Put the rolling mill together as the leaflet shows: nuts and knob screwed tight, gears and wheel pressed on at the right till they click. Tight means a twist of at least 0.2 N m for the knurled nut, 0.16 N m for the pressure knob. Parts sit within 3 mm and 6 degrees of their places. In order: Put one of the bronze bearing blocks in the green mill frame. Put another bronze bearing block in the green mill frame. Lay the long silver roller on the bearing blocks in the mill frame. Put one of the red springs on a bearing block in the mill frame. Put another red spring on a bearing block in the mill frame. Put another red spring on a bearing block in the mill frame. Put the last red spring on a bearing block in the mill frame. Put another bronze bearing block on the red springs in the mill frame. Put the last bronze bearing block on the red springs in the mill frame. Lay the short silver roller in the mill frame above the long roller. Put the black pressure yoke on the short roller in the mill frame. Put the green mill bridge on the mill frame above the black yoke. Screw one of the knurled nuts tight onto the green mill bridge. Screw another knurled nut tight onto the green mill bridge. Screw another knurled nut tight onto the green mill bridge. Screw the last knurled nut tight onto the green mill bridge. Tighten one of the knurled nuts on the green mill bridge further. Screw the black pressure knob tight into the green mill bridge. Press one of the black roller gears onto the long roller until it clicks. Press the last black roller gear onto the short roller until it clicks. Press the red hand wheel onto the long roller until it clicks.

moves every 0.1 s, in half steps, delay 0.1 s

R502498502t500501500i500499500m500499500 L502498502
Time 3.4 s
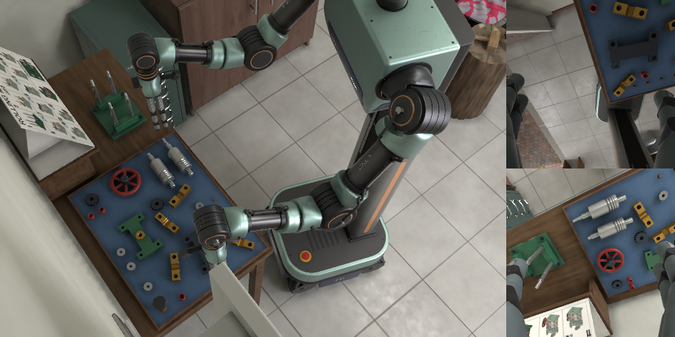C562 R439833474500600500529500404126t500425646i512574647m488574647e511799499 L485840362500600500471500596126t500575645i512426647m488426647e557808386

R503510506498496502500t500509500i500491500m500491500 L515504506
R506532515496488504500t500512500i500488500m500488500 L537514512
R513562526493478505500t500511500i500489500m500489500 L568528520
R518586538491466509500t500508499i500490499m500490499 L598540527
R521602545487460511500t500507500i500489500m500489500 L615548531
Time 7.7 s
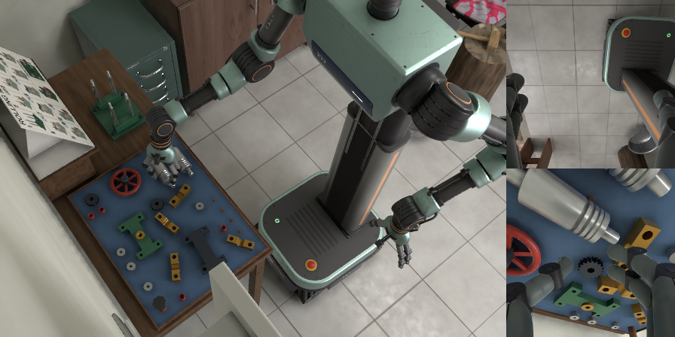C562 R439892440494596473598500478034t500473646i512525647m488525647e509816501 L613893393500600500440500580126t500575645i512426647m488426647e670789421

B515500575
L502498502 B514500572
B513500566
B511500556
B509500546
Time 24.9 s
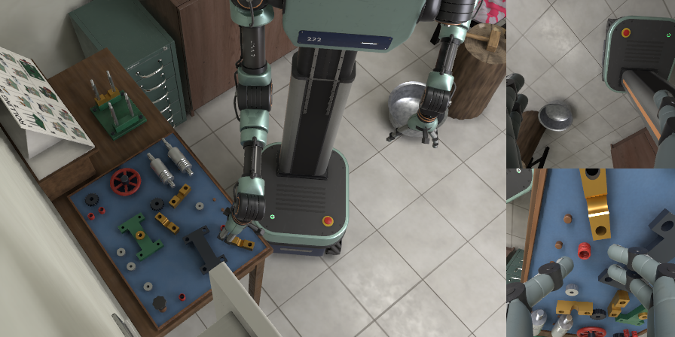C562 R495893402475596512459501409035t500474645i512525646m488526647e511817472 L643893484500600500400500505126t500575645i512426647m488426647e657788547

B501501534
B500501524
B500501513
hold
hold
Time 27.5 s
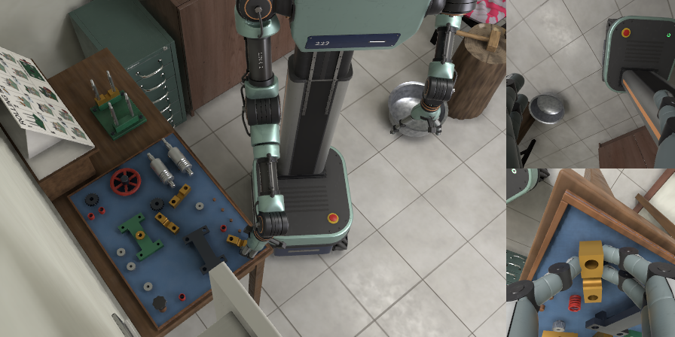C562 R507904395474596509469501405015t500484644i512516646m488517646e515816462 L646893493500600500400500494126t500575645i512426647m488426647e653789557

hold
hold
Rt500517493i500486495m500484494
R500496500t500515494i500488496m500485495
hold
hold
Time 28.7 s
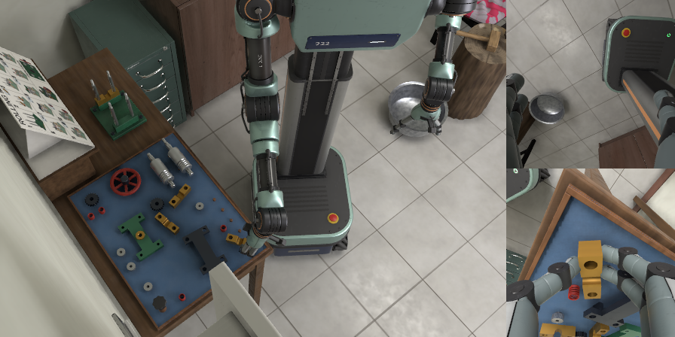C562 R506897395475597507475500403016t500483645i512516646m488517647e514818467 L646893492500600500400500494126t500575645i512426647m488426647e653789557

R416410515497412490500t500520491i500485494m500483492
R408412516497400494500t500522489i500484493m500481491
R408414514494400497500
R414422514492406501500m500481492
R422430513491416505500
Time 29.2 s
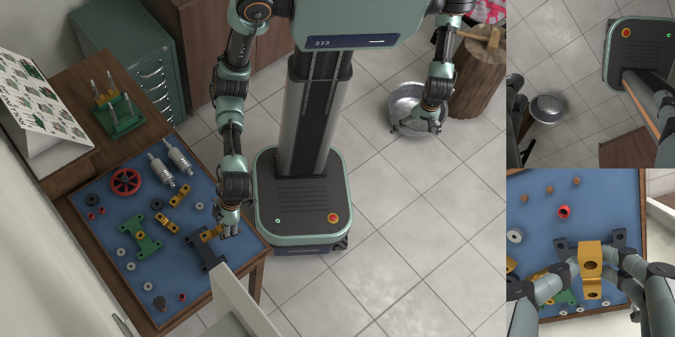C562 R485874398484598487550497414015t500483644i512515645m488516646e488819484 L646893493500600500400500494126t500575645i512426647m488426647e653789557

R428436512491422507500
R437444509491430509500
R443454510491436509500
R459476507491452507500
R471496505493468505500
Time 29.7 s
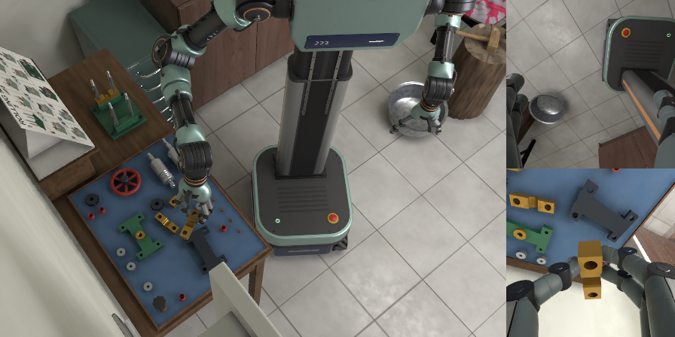C562 R465858400493595470596498472015t500484644i512515645m488516646e447793494 L646893493500600500400500494126t500575645i512426647m488426647e653788557

R488504503496486504500
hold
hold
hold
hold
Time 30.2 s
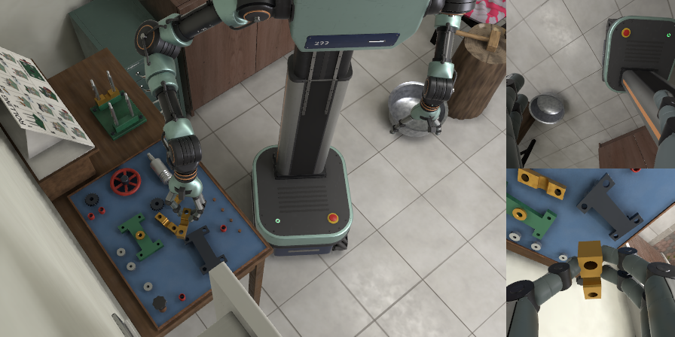C562 R463859401495594467598499481015t500484644i512515645m488516646e445790495 L646893493500600500400500494126t500575645i512426647m488426647e653789557

hold
hold
R502498500
hold
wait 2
Rm500480491 B500500498
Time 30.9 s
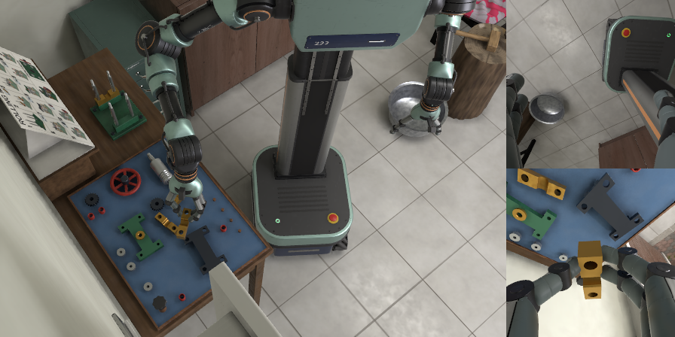C562 R463859400495594467598499481015t500484644i512515645m488516646e445790495 L646893493500600500400500494126t500575645i512426647m488426647e653789557

B499499489
B498497477
B497495464
B496494453
B494494444
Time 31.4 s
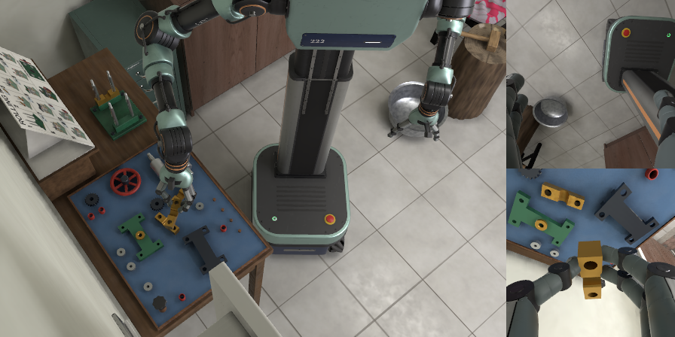C562 R451859412491594468596499471015t500484644i512515645m488516646e443790508 L642893486500600500400500504126t500575645i512426647m488426647e655789549

B493493435
B493492430
B493491424
B493491422
B493491421
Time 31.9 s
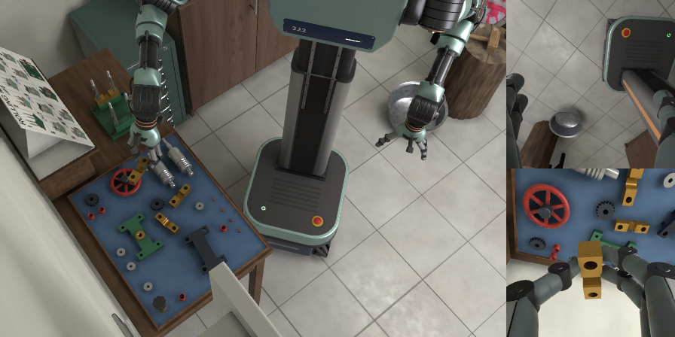C562 R427859445484594471587499450015t500484644i512515645m488516646e441790537 L630893473500600500404500527126t500575645i512426647m488426647e658789533

B493491422
B493491427
B494492434
R504496500 B494493440
B495494449
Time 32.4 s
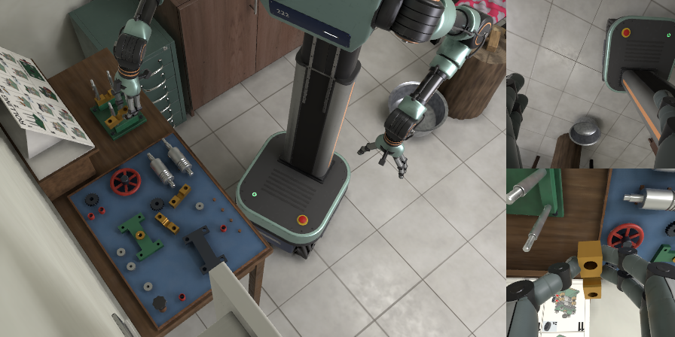C562 R410859489477594476570499428015t500484644i512515645m488516646e449790574 L613893461500600500415500552126t500575645i512426647m488426647e656789511

B496495459
B498497471
B499498483
hold
hold
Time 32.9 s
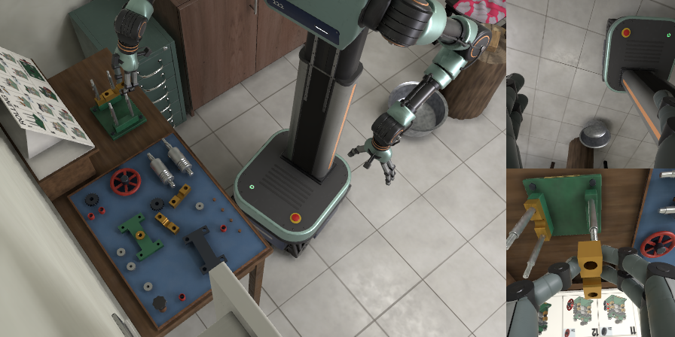C562 R407859509474594479561499421015t500484644i512515645m488516646e456790592 L605893457500600500421500561126t500575645i512426647m488426647e652789501

hold
hold
hold
R503502494498500502500
R503508490496498504500
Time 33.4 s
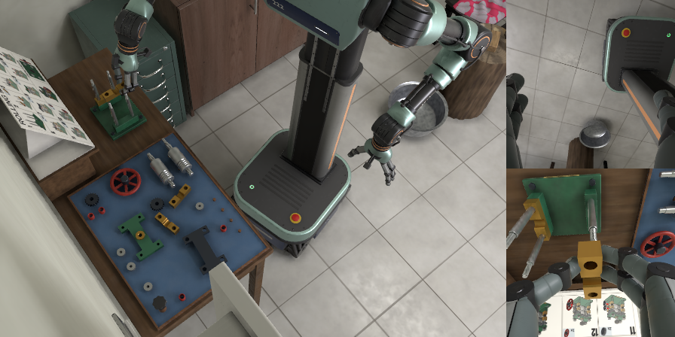C562 R407859509474594479561499421015t500484644i512515645m488516646e456790591 L605893457500600500421500561126t500575645i512426647m488426647e652789501

R503514492498498504500
R502518496
R502520498
R500524500
R502532500
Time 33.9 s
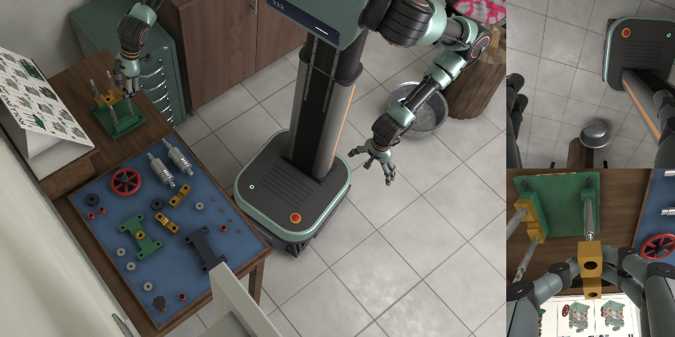C562 R407865507473594477562499421015t500484644i512515645m488516646e461797588 L605893457500600500421500561126t500575645i512426647m488426647e652789501

R502540500
R502548500
R502556500
R502562500
R502566500
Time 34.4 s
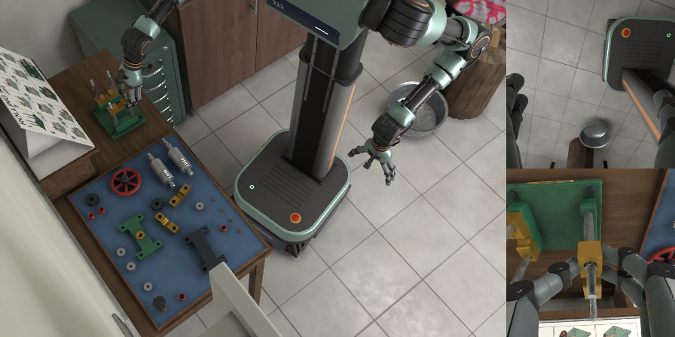C562 R407880507473594477562499421015t500484644i512515645m488516646e469806582 L605893457500600500421500561126t500575645i512426647m488426647e652789501

R502566500
R502560500
R502548500t500522490i500485494m500479490
R502530500
R502512500
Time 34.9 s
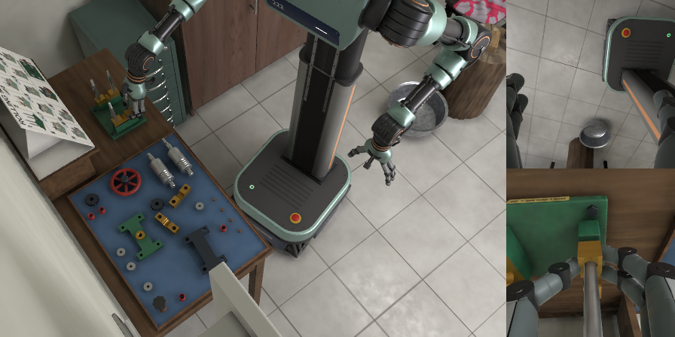C562 R407895507473594477562499421015t500484644i512515645m488516646e474811574 L605893457500600500421500561126t500575645i512426647m488426647e652789501

hold
R502498500
hold
R502500500t500517493i500488496m500484493
Rt500506498i500496499m500494498
Rt500499500i500501500m500501500
Rt500498500i500502500m500502500
Rt500497500i500503500m500503500
Rt500496500i500504500m500504500
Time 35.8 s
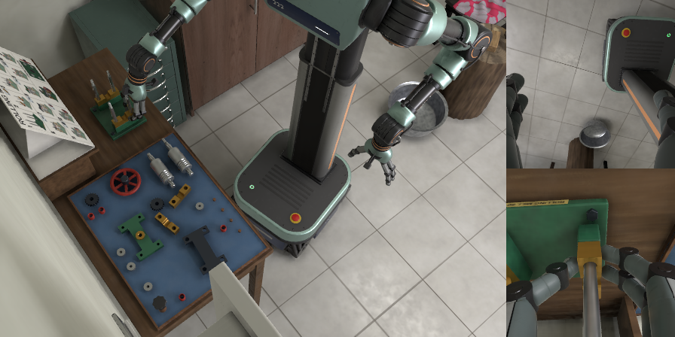C562 R407895507473593477562499421020t500480645i512517646m488518647e474812574 L605893457500600500421500561126t500575645i512426647m488426647e652789501

Rt500495500i500505500m500505500
Ri500505501
Rm500503500
hold
R500494500
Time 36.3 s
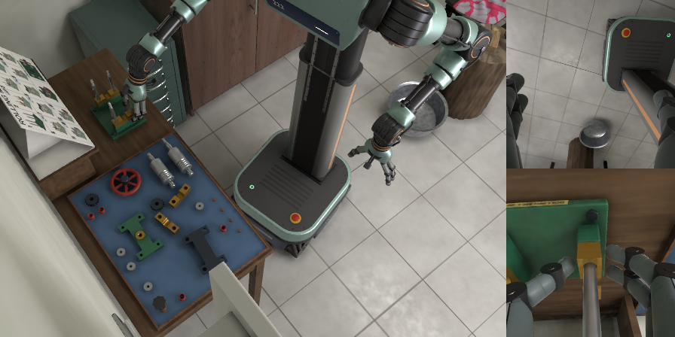C562 R407895507473593477562499421031t500476645i512523646m488524647e474812574 L605893457500600500421500561126t500575645i512426647m488426647e652789501

R500480500i500501500
R500460500
R500432500
R500410502
R498394500
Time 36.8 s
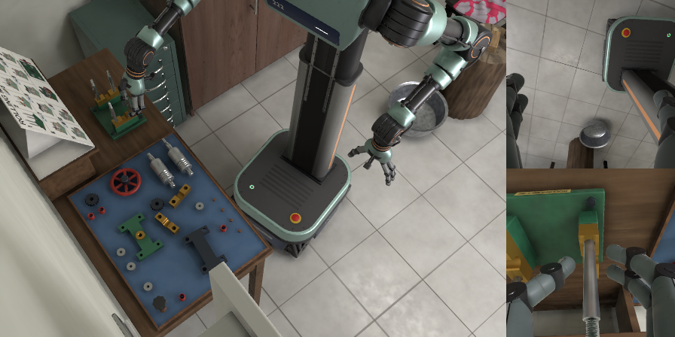C562 R407881507472593477562499421031t500476645i512524647m488524647e470806581 L605893457500600500421500561126t500575645i512426647m488426647e652789501

R500394500t500495501i500505500m500504500
R505404494498504498500t500492501i500507500m500507500
R514424487498512496500i500507500
R534452468495532487500t500496500
R554478448490554481500m500502500
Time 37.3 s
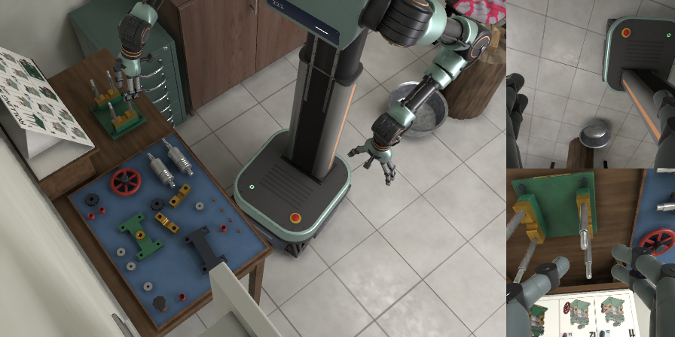C562 R409860505473594478556497417044t500469646i512530647m488530647e460796589 L605893457500600500421500561126t500575645i512426647m488426647e652789501

R568506435490568479500
R572524430491574477500
R577540426491578477500
R581552425493582477500
R579562426495580477500
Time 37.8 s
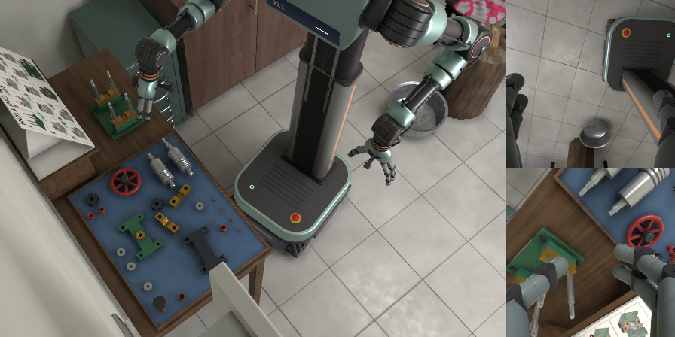C562 R430867486482597485484482403046t500468646i512531647m488531647e485819560 L605893457500600500421500561126t500575645i512426647m488426647e652789501

R579570426494580479500
R572576432496576483500
R568582437498570486500
R549574455499552490500
R531562471499534494500
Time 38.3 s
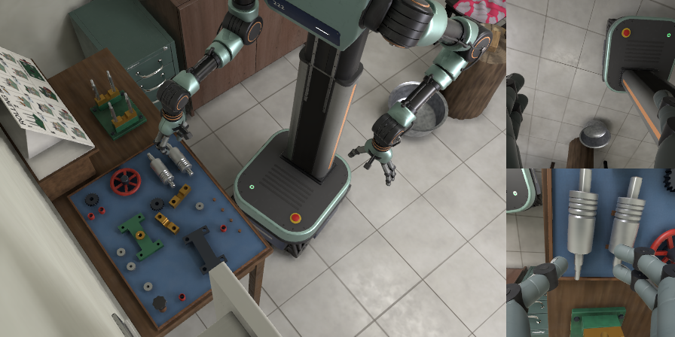C562 R448887469489599493427487433046t500468646i512531647m488531647e502821536 L605893457500600500421500561126t500575645i512426647m488426647e652789501

R514540487498516496500
R504516498498506498500
hold
R500500504
hold
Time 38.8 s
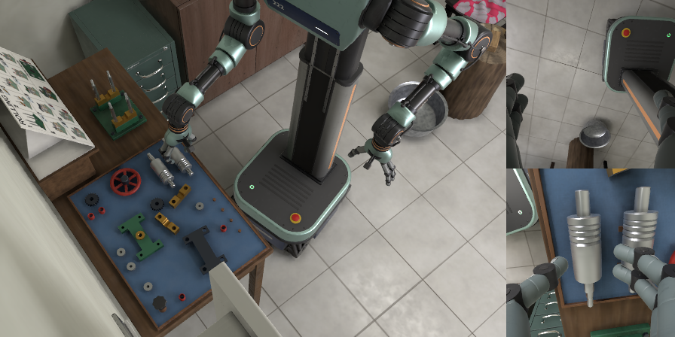C562 R450893467491599493422488439046t500468646i512531647m488531647e502821534 L605893457500600500421500561126t500575645i512426647m488426647e652789501

R500510500
R500524500
R500538502
R500542502498500502500
R500536500
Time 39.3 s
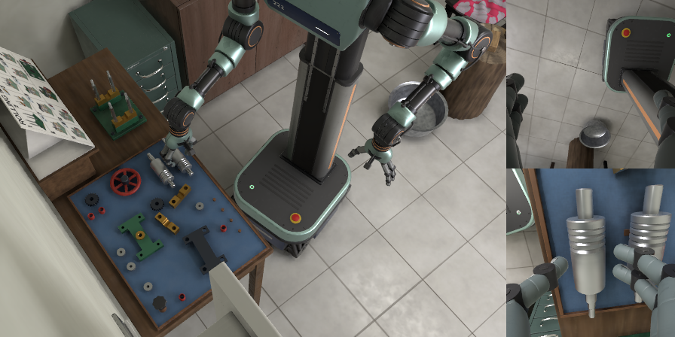C562 R450899467491599493422488439046t500468646i512531647m488531647e501821534 L605893457500600500421500561126t500575645i512426647m488426647e652789501

R500528500
R500516500500500500500
hold
hold
Rt500505500i500495500m500495500
hold
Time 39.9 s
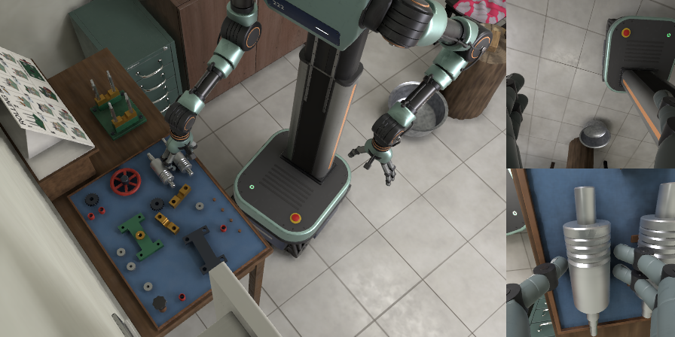C562 R450904467490599492422487439046t500468646i512531647m488531647e500820533 L605893457500600500421500561126t500575645i512426647m488426647e652789501

Rt500506500i500495500m500495500
Rt500506500i500495500m500495500
Rt500501500i500495500m500495500
Rt500502500i500499500m500499500
Rt500512496i500493498m500492498
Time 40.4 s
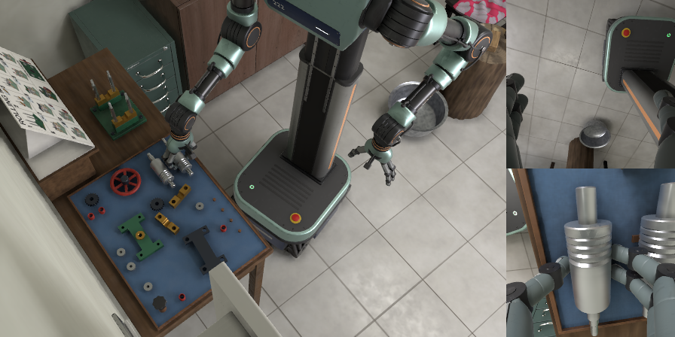C562 R450904467490599492422487439036t500472646i512525647m488525647e500821533 L605893457500600500421500561126t500575645i512426647m488426647e652789501

Rt500522492i500487495m500486495
Rt500523491i500484495m500483494
hold
Rt500520493
Rm500485496
Ri500486496
hold
hold
R498494502
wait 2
R498492502
R498480502
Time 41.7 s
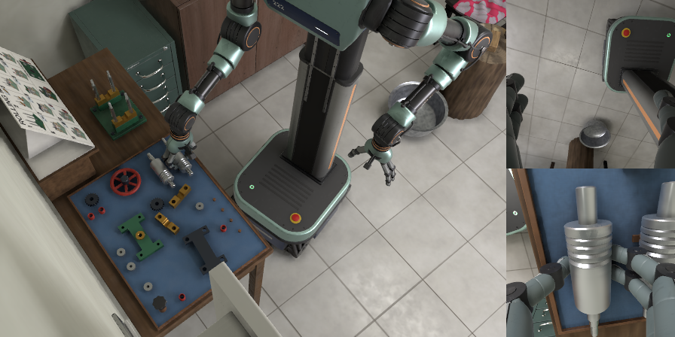C562 R450904467490599492422488439033t500475645i512524646m488524647e500821533 L605893457500600500421500561126t500575645i512426647m488426647e652789501

R498462502t500519493m500486495
R493430505
R486398515i500487496
R471384529502500498500t500519494m500486496
R455386541
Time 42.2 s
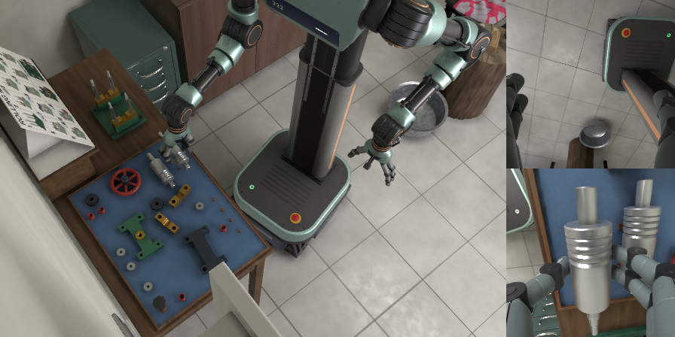C562 R447889469490599492422488439033t500475645i512524646m488524647e500821538 L605893457500600500421500561126t500575645i512426647m488426647e652788501

R440396550502500496500
R431404557502500496500
R422414564504500496500
R416422569504500496500
R415434573504500496500t500517494i500488497m500487496
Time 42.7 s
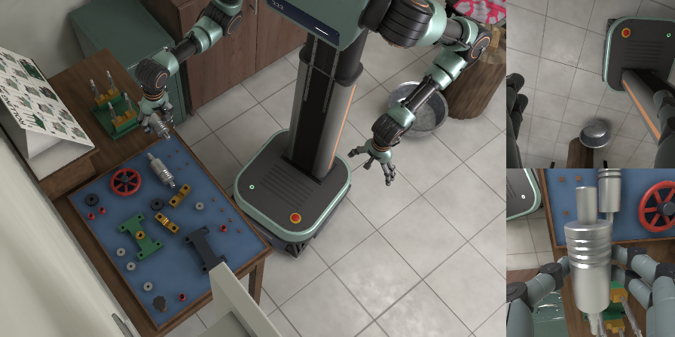C562 R432866482493600494422491439033t500475646i512524646m488524647e483820548 L605893457500600500421500561126t500575645i512426647m488426647e652789501

R411442576504500496500
R409456578504500496500
R409470578505500494500t500516494i500488497
R406486580
R411504574502500496500
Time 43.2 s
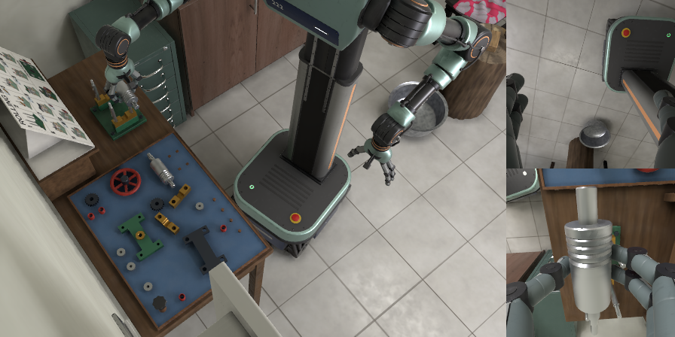C562 R408855502497600498421497438033t500475646i512525647m488524647e456805567 L605893457500600500421500561126t500575645i512426647m488426647e652788501

R435520555
R462528532502500500500
R486518515
hold
hold
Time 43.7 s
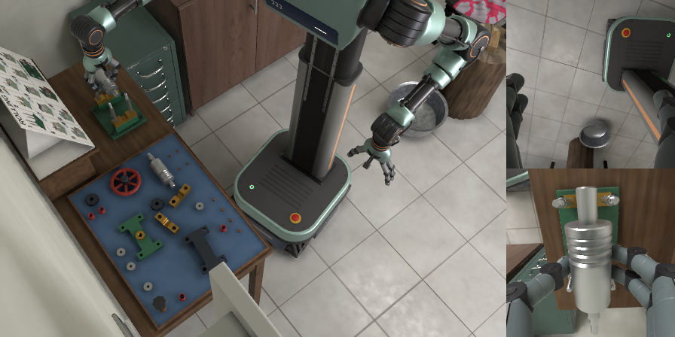C562 R392861514500600500421500438033t500475646i512525647m488524647e449798570 L604893457500600500421500561126t500575645i512426647m488426647e652789501

hold
hold
hold
R506492501
hold
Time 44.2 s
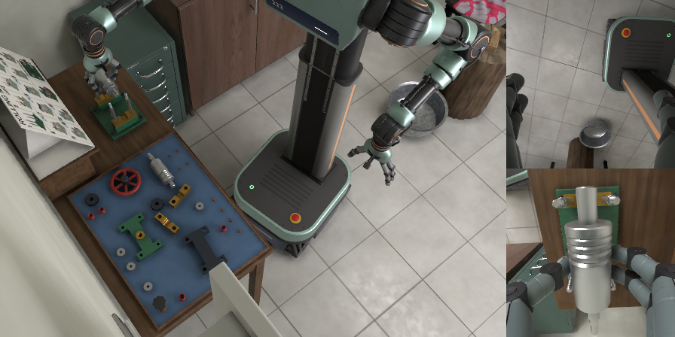C562 R393861514499600500421499438033t500475646i512525647m488525647e449798571 L604893457500600500421500561126t500575645i512426647m488426647e652789501

R506490499
hold
hold
hold
R504510500500500498500
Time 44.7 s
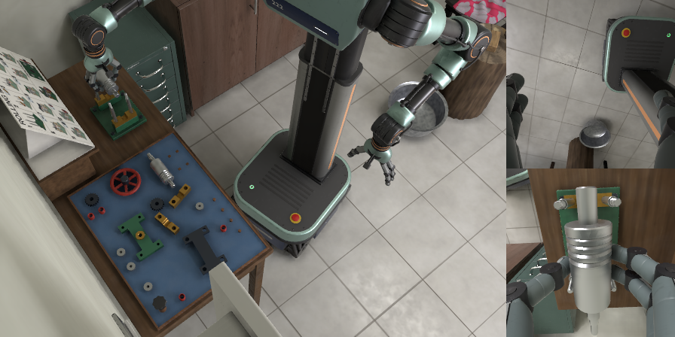C562 R393861514499600500421499438033t500475646i512525647m488525647e449798571 L605893457500600500421500561126t500575645i512426647m488426647e652789501

R504528500
R506542501
R504548500
R504568500498502500500
R502578500
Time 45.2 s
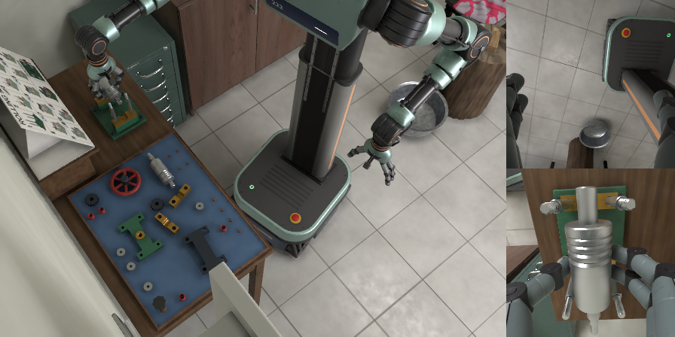C562 R393873514501600500421501438033t500475646i512525647m488524647e452802567 L604893457500600500421500561126t500575645i512426647m488426647e652789501

R504570500
R504554498
R504540500
R504532500
R502524500
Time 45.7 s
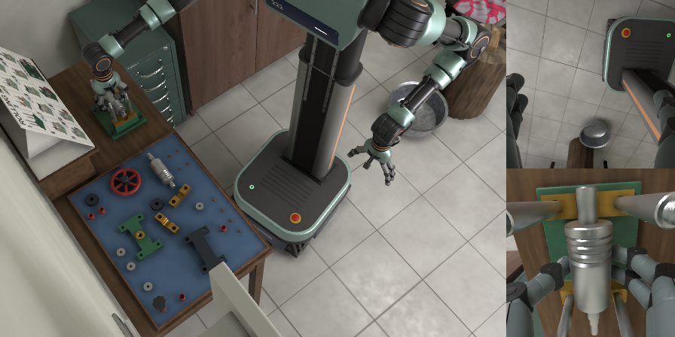C562 R393891514501600499421501439033t500475646i512525647m488525647e455807558 L604893457500600500421500561126t500575645i512426647m488426647e652789501

R504518500
R502504500
hold
hold
hold
R504496502t500508498i500494498m500494498
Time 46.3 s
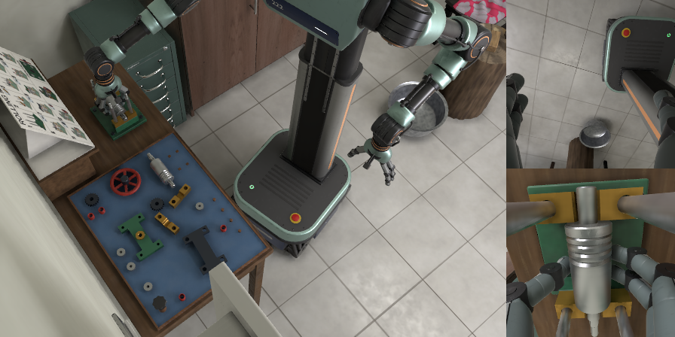C562 R393896514501600499421500439033t500474646i512525647m488525647e455807554 L605893457500600500421500561126t500575645i512426647m488426647e652789501

Rt500499500i500499500m500499500
R504496500t500498500i500502500m500502500
Rt500497500i500503500m500503500
Rt500497500i500504500m500504500
Rt500494500i500506500m500507500
Rm500505500
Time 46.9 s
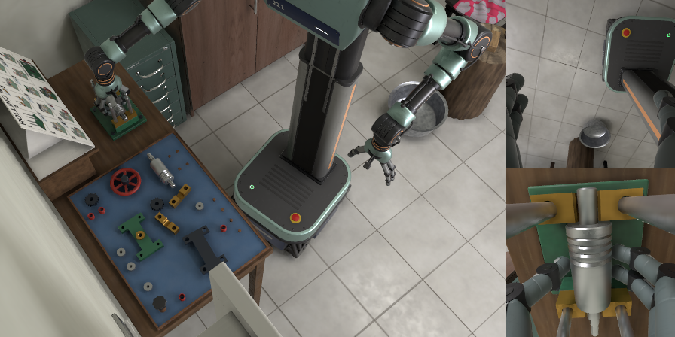C562 R394895514501600499421500439043t500470646i512529647m488529647e455807554 L605893457500600500421500561126t500575645i512426647m488426647e652789501

hold
hold
hold
R500488500
R500472500
R500446500
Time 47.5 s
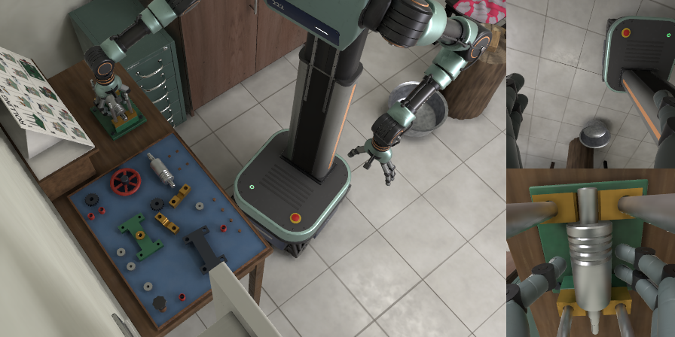C562 R394893514501600499421500439049t500466646i512533647m488533647e455807556 L605893457500600500421500561126t500575645i512426647m488426647e652789501

R502418502
R502402502
R502394500
R502396498500498500500t500506500i500494500m500494500
R505410494500496498500
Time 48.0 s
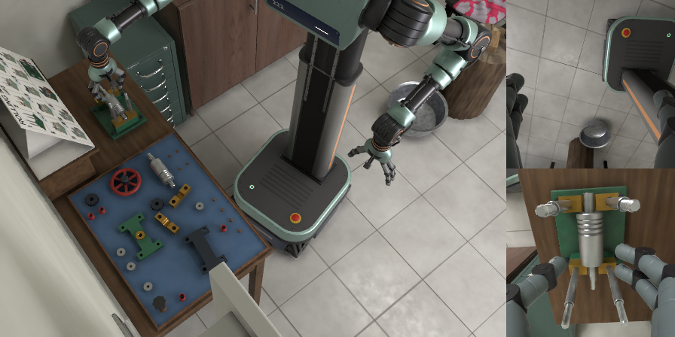C562 R394871514500600499421500439049t500466646i512533647m488533647e453803566 L605893457500600500421500561126t500575645i512426647m488426647e652789501

R521430478500488498500t500506500
R544458453500472500500t500506500i500494500m500494500
R566486429500458500500t500504499i500497499m500496499
R576508416502452500500t500510497i500492498m500491498
R583524407500448500500t500503499i500497499m500497499
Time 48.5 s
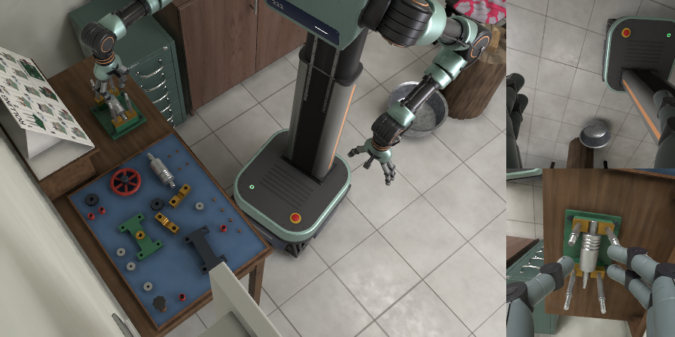C562 R406860500500600500442500419030t500476645i512524646m488523646e456806562 L605893457500600500421500561126t500575645i512426647m488426647e652789501

R581536409500448500500t500507498i500495499m500495499
R580544412500448500500t500497502i500502501m500502501
R580548414500450500500i500502501
R578554416500450500500
R574558418500452500500t500498500
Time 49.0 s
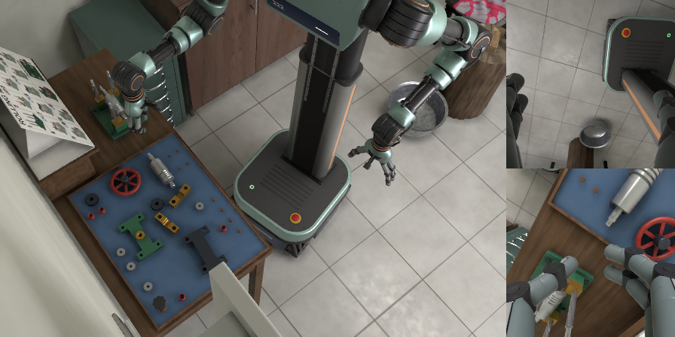C562 R425870479501600500480500402027t500478646i512522646m488522646e472817543 L605893457500600500421500561126t500575645i512426647m488426647e652789501

R571566422500454500500
R569572427500456502500
R553568444500464502500
R536562464498476500500
R518542482498488500500
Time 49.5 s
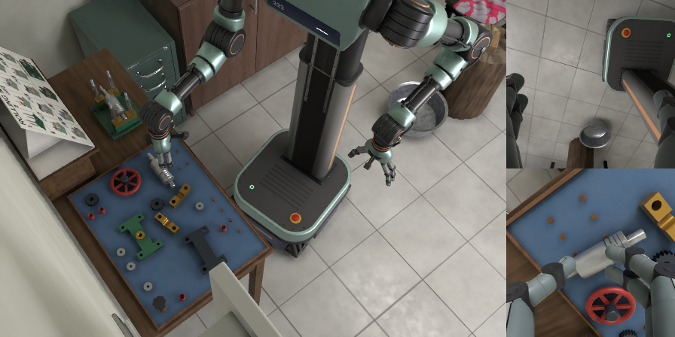C562 R442890460500600501520501402029t500476645i512523647m488522647e488817522 L605893457500600500421500561126t500575645i512426647m488426647e652789501

hold
R500500500
hold
hold
hold
R500500502
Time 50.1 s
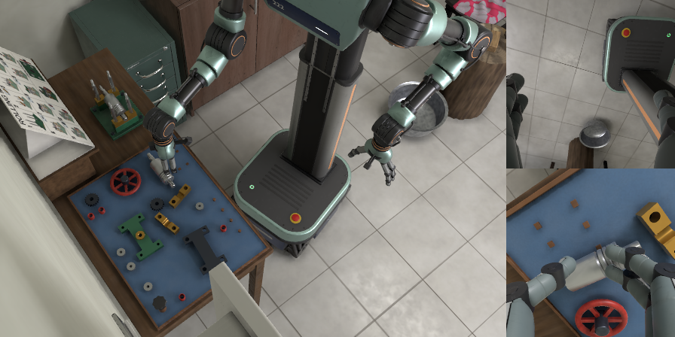C562 R443892459500600500521500402029t500476645i512523647m488522647e489817521 L605893457500600500421500561126t500575645i512426647m488426647e652789501

R498502504
hold
hold
hold
B500500503
B501501514
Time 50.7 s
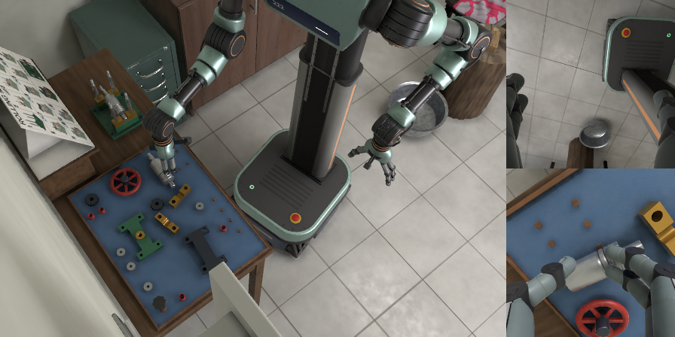C562 R443893459500600500521500402029t500476645i512523647m488522647e488817522 L605893457500600500421500561126t500575645i512426647m488426647e652789501

B501503530
R500498500 B502505545
B502506557
B503507566
B502508570
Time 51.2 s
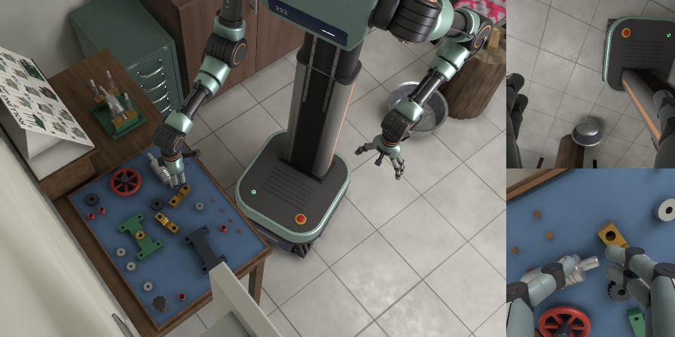C562 R455893440500600500536500407029t500476645i512523647m488522647e491817507 L615893463500600500413500549126t500575645i512426647m488426647e656789516

B502508571
B502507567
B503506560
B502505551
B501503536
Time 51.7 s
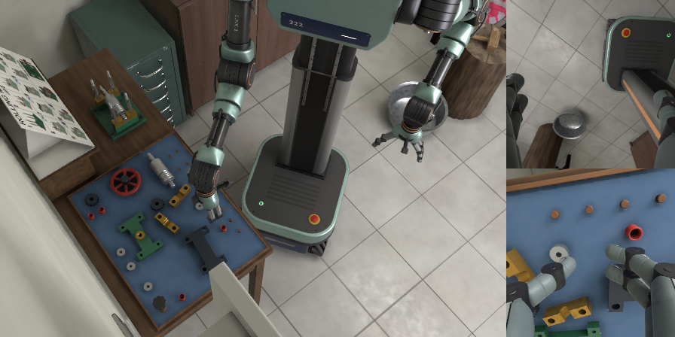C562 R481892415500600500557500418029t500476645i512523647m488522647e499817489 L631893476500600500403500526126t500575645i512426647m488426647e658788536

B501502521
hold
hold
hold
hold
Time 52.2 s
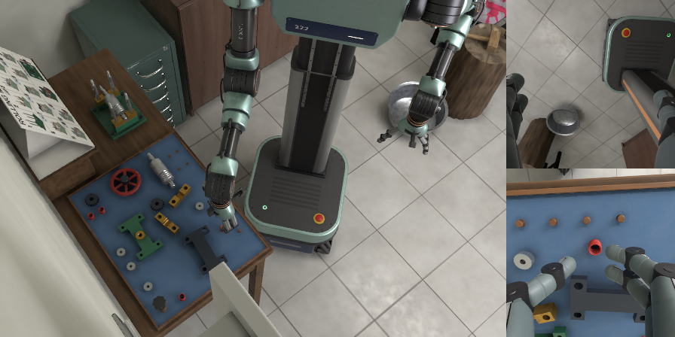C562 R487893410500600501562500421029t500476645i512523647m488522647e501817486 L634893479500600500402500521126t500575645i512426647m488426647e657788539

hold
hold
R502514498
R503530494500502500500
R502540496
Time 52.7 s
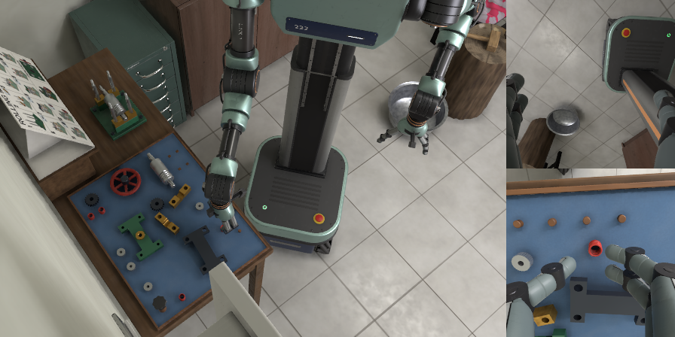C562 R487895410500600501562500421029t500476645i512523647m488522647e500817486 L634893479500600500402500521126t500575645i512426647m488426647e657789539

R500540500
R500532502498500500500
R500522502
R500512502
hold
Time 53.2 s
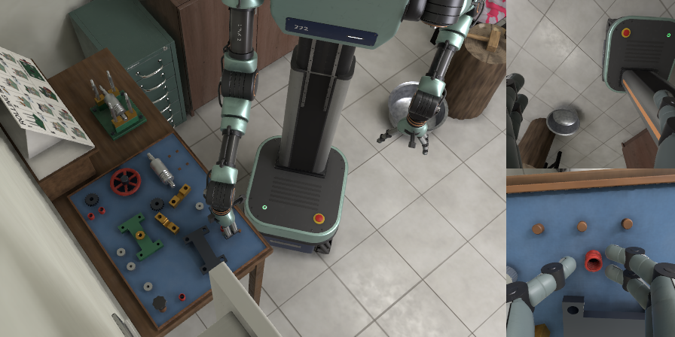C562 R487904409500600500561500421029t500476645i512523647m488522647e499815482 L634893479500600500402500521126t500575645i512426647m488426647e657789539

hold
R500498502t500504500i500496500m500496500
Ri500495500m500495500
Rt500505500m500495500
Rt500505500i500495500m500495500
Rt500504500i500495500m500495500
